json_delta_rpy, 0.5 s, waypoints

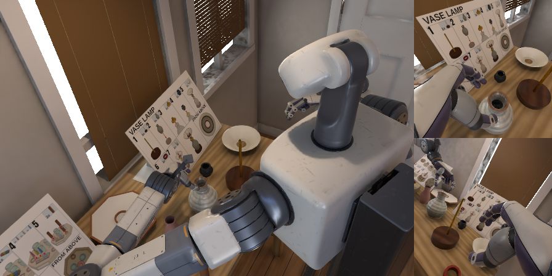R 377 -307 228, 19 55 -81, 57 61 55, 62, tips 15 8 124, 24 85 126, 6 86 125, -10 40 66, -22 39 59. L 447 118 180, -9 -56 -82, -99 16 -1, 62, tips 15 -8 124, 24 -85 126, 6 -85 125, -10 -40 66, -21 -39 60. Base. Camera -247 485 1066, 62 -40 -67, -61 -79 -9

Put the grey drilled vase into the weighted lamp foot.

{"right": {"position": {"x": 0.1, "y": -0.1, "z": 0.2}, "thumb": {"thumb_x": 0.1, "thumb_y": -0.4, "thumb_z": 0.0}, "index": {"index_x": 0.1, "index_y": -0.5, "index_z": 0.0}, "middle": {"middle_x": 0.0, "middle_y": 0.2, "middle_z": 0.0}, "ring": {"ring_x": -0.1, "ring_y": 0.7, "ring_z": -0.7}, "little": {"little_x": 0.2, "little_y": 0.0, "little_z": -0.1}}, "left": {"position": {"x": -3.6, "y": -30.3, "z": -46.0}, "rotation": {"roll": 0.1, "pitch": 0.5, "yaw": 0.0}, "grip": 0.65, "thumb": {"thumb_x": 0.1, "thumb_y": 0.5, "thumb_z": 0.0}, "index": {"index_x": 0.1, "index_y": 0.5, "index_z": 0.0}, "middle": {"middle_x": 0.0, "middle_y": -0.1, "middle_z": 0.0}, "ring": {"ring_x": -0.1, "ring_y": -0.1, "ring_z": 0.1}, "little": {"little_x": 0.6, "little_y": 0.1, "little_z": -0.4}}}
